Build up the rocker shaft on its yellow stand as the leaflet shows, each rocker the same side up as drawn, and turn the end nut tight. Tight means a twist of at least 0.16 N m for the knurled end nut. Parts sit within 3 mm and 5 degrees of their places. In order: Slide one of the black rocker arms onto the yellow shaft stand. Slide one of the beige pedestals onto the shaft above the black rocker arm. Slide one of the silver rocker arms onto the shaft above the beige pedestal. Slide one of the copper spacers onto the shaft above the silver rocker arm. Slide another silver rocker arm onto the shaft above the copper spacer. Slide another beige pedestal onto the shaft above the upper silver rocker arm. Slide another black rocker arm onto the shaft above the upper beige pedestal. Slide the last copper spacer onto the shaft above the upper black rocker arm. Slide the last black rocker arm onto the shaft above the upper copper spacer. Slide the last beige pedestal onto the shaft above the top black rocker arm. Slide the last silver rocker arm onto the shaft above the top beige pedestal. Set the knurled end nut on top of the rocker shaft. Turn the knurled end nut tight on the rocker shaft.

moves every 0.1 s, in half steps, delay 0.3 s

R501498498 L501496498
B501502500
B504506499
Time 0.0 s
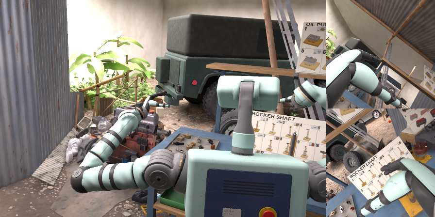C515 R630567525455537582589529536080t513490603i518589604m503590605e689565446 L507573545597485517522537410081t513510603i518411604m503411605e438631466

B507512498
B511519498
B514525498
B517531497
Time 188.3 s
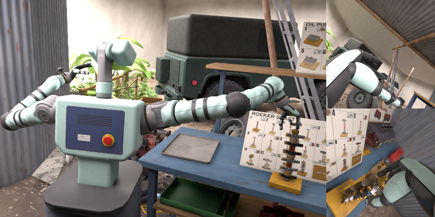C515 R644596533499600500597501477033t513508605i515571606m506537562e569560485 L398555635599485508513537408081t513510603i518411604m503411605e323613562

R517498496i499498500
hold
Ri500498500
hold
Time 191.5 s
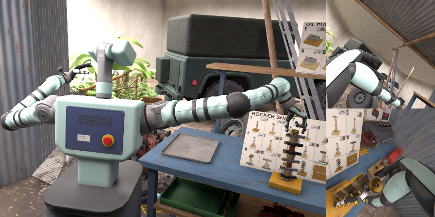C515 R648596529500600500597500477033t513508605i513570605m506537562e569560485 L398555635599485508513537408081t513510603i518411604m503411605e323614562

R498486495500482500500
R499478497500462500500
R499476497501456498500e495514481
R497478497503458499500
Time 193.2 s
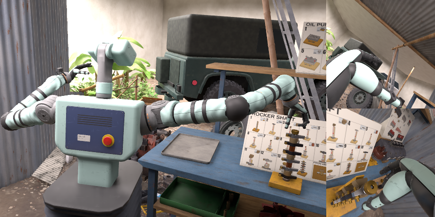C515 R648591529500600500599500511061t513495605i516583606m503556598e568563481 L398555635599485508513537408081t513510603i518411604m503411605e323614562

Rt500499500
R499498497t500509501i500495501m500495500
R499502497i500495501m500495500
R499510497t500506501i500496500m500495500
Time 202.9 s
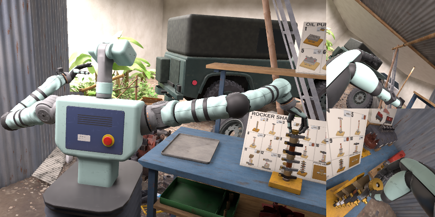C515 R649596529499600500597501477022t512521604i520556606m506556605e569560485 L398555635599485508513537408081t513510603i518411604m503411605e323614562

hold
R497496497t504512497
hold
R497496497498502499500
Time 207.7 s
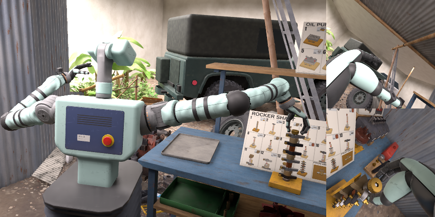C515 R648596528500600499595500470038t512514604i520564605m505565605e570559487 L398555635599485508513537408081t513510603i518411604m503411605e323614562

R497496497t501505500i500495500m500495500
Ri500494500
Rt500504500i500494500m500495500
Rt500503500i500494500m500495500
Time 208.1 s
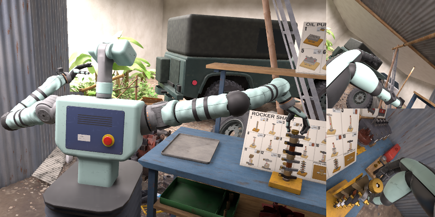C515 R649596529500600500596500471037t512514604i520564605m505565605e570559487 L398555635599485508513537408081t513510603i518411604m503411605e323614562

Rt500503500i500494500m500495500
Rt500503500i499499499m500495500
Rt500499500i499500499m500495500
Rt500502500i499496499m500499500
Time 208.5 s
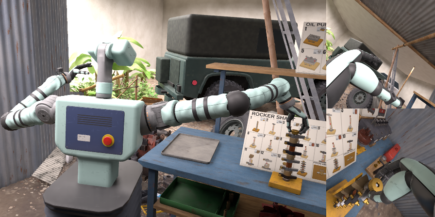C515 R649596529500600500596500471026t513519604i521557606m505559605e570559487 L398555635599485508513537408081t513510603i518411604m503411605e323614562

Rt500506499i499493499m500498499
Rt501511498i499492499m500497498
Rt501511498m500496498
hold
hold
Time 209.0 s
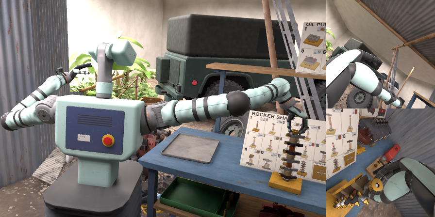C515 R649596529500600500596500471023t513520604i520556606m505556605e570559487 L398555635599485508513537408081t513510603i518411604m503411605e323614562

Ri499492498
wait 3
Rt502518495i499488497m500492497
Rt503529489i498483494m499487494
Rt504532486i497481493m499485493
Rt504534485i496480492m499484493
Rt504530487i497481493m500486494
Rt503524492i498484495m501490496
Rm501490496
Rt504527490i496482494m501488495
R498496499500502500500t504532486i496480492m500485493
R498496499500510500500t503526490i497484494m500489495
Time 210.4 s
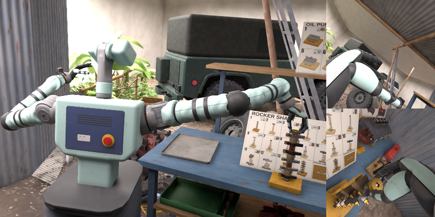C515 R649596528500600500596500470020t512522604i521555606m504554605e570559487 L398555635599485508513537408081t513510603i518411604m503411605e323614562

R496496499500522500500t503525491i498485495m499489496
R496496499500526500500
R498496499500524500500t506528489i497483494m499487494
R498496499500516500500t507530487i496482493m499486493
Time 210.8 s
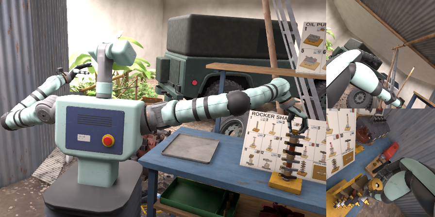C515 R649596529500600500594500465020t511521604i521555606m506554605e570559487 L398555635599485508513537408081t513510603i518411604m503411605e323614562

Rt508527489i496484494m500487494
Rt509530487i495482493m500486494
Rt510533485i495480492m500485493
R498496499500502500500
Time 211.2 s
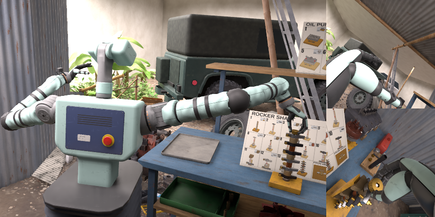C515 R649596529499600500587501452019t509522604i522554606m504554605e571558491 L398555635599485508513537408081t513510603i518411604m503411605e323614562

R498496499500508500500
R498496499500514500500
R498496499500510500500
Rt512533485
hold
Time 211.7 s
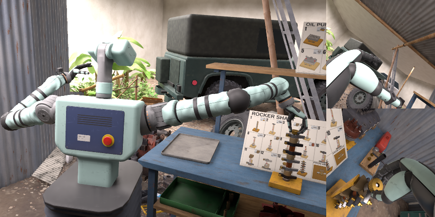C515 R649596529500600500585500447018t508522604i522554606m504554605e571558492 L398555635599485508513537408081t513510603i518411604m503411605e323614562

hold
Rt507518495i497490497m501492497
Rt499500500i500499500m500499500
Rt500499500i500501500m500501500
Rt500499500i500502500m499501500
Rt501499500i500502500m500502500
Rt501498500i500503500m500502500
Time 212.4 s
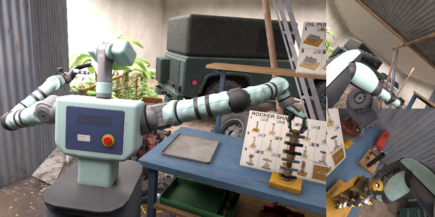C515 R649596529500600500584500446021t507521604i523554606m504555605e572558493 L398555635599485508513537408081t513510603i518411604m503411605e323614562

Rt503493500i499509499m500509500
Rt504492500i498510499m501511500
Rt504494500i498507499m501508500
Rt503498500i498503500m501502500
hold
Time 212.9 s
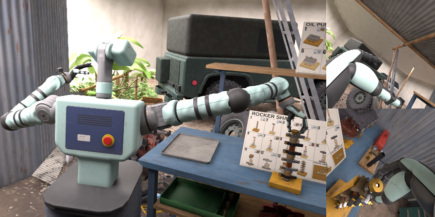C515 R649596529500600500584501446028t508518604i523559606m504559605e572558493 L398555635599485508513537408081t513510603i518411604m503411605e323614562

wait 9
Rt500505500i500495500m500495500
hold
Rt500505500i500495500m500495500
Rt500504500i500495500m501495500
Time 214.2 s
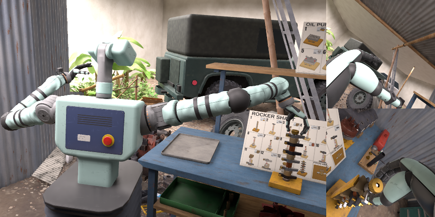C515 R649596529499600500584501446040t512513604i520566605m505565605e572558493 L398555635599485508513537408081t513510603i518411604m503411605e323614562

Ri500495500m501495500
Rt500503500i500495500m500495500
Rt500503500i500495500m500495500
Rt500501500i500499500m500500499
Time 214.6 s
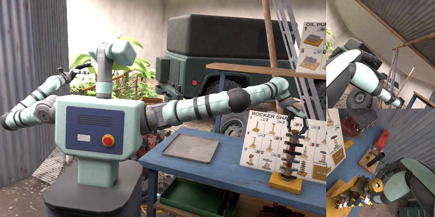C515 R649596529499600500584501446029t513518604i520560605m505560605e572558493 L398555635599485508513537408081t513510603i518411604m503411605e323614562

Rt500503500i499498500m500498499
Rt501507499i499497499m500496499
Rt501510497i499495498m500494498
Rt501510498
Rt501511498i499493499m499493498
hold
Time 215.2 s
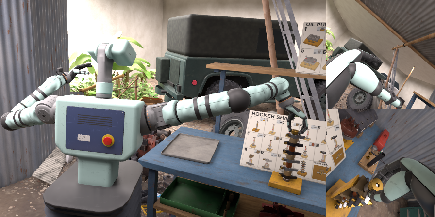C515 R649596529499600500584501446022t513521604i520556605m506556605e572558493 L398555635599485508513537408081t513510603i518411604m503411605e323614562

hold
Rm500494498
hold
hold
Rt501519494i499490496m500490496
Rt503530488i498484494m500485493
Rt503533485i498482493m499483492
Rt503533485m499482492
Ri497482493
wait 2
R499496497500516500500
R499496497500532500500
R498496499500536500500
R496496499500532500500
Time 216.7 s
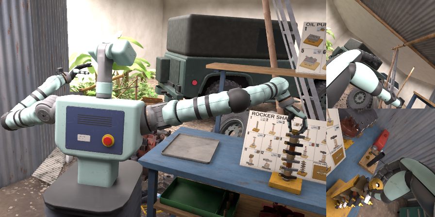C515 R649596529500600500584500445020t513522604i521555605m506555605e572558493 L398555635599485508513537408081t513510603i518411604m503411605e323614562

R497496497498520499500t508533485i496483494
R495496496
hold
Rt511533485m498481491
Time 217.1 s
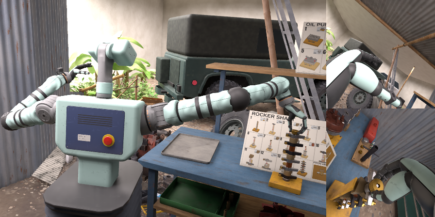C515 R649596529499600500568501427019t508522604i521553605m506555606e574558500 L398555635599485508513537408081t513510603i518411604m503411605e323614562

R495496496503502499500
R495496496503506499500
R495496496500510500500t512533485i496483493
R497496497499508502500
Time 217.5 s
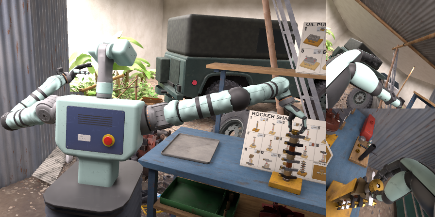C515 R649596529500600499566500425019t508522604i521553605m506555606e574558501 L398555635599485508513537408081t513510603i518411604m503411605e323614562

R495496496500504500500
R495496496
hold
Rt509526491i498486495m500486494
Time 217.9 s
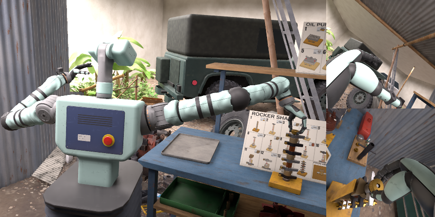C515 R649596529500600500562500422019t509522604i520554605m505555606e574559502 L398555635599485508513537408081t513510603i518411604m503411605e323614562

Rt503509498i499495499m500495498
R497498497t500499500i500501500m500501500
R497498497t500499500i499502500
Rt500499500i499502500m500502500
Rt501498500i499502500m500502500
Rt501495500i500505500m500505500
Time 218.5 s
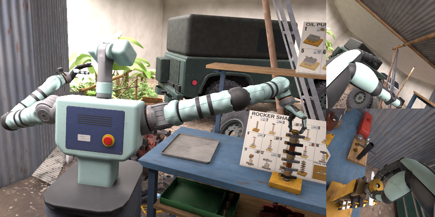C515 R649596529500600500562500421022t509521604i521555606m505556606e574559502 L398555635599485508513537408081t513510603i518411604m503411605e323614562

R499488497t503490499i500511499m500510499
R496478499t502487500i500514499m500514499
R492464499t502490500i500512499m500512499
R482452495501500498500i500507500
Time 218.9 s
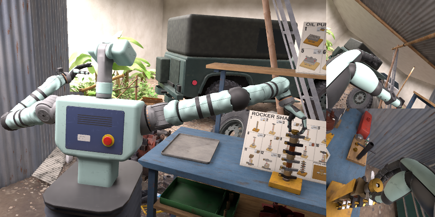C515 R649596529500600500561500421030t510517604i520560606m505560606e574558502 L398555635599485508513537408081t513510603i518411604m503411605e323614562

R456448492508500490500
R427450489516500480500
R413456486518500477500e448462407
R415464487516500480500e446466423
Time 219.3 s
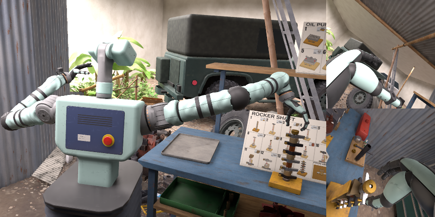C515 R647589528501600500561500421053t512506604i520572605m505572605e574557501 L398555635599485508513537408081t513510603i518411604m503411605e323614562

R436476493513500488500
R463486496509500493500
R485494499
R496498499
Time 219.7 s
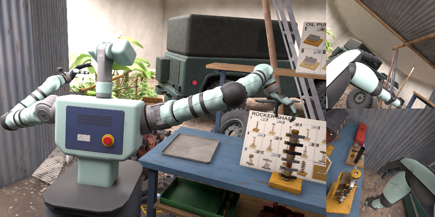C515 R631580526517598512561499421055t512505604i520573605m505573605e563550482 L398555635599485508513537408081t513510603i518411604m503411605e323614562

hold
hold
hold
hold
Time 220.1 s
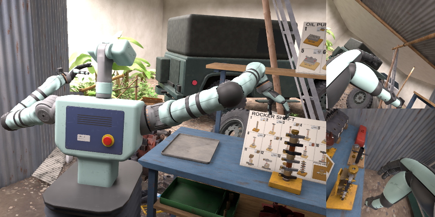C515 R626579527521597516561500421055t512505604i520573605m505573605e560550478 L398555635599485508513537408081t513510603i518411604m503411605e323614562

hold
hold
hold
hold
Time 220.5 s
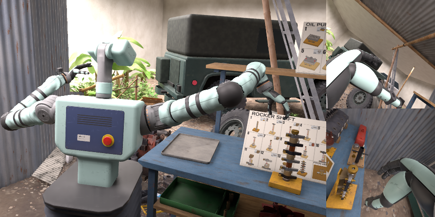C515 R626579526520597516561500421055t512505604i520573605m505573605e560550478 L398555635599485508513537408081t513510603i518411604m503411605e323614562

hold
hold
hold
hold
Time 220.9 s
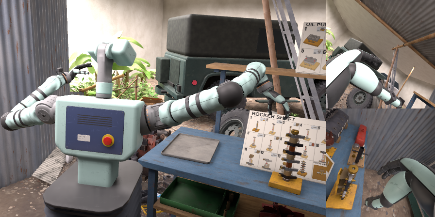C515 R626579526520597516561500421055t512505604i520573605m505573605e560550478 L398555635599485508513537408081t513510603i518411604m503411605e323614562

hold
hold
hold
hold
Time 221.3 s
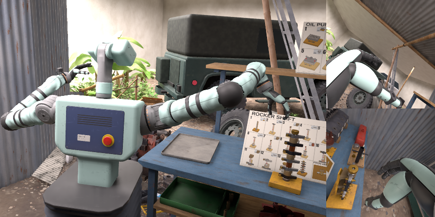C515 R626579526520597516561500421055t512505604i520573605m505573605e560550478 L398555635599485508513537408081t513510603i518411604m503411605e323614562

done
